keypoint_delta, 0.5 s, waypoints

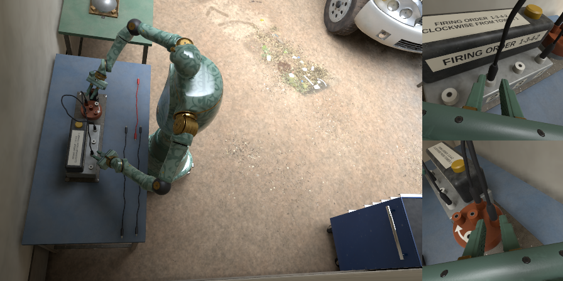R -282 1747 1027, -39 57 -72, -89 -2 46, 23. L -192 1788 669, -70 56 45, 55 2 83, 24. Base. Camera 1924, 24 88 41, 96 -26 0

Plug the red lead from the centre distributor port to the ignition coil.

R521473522527548538516543535 L520470515541549482526540483 B500500500
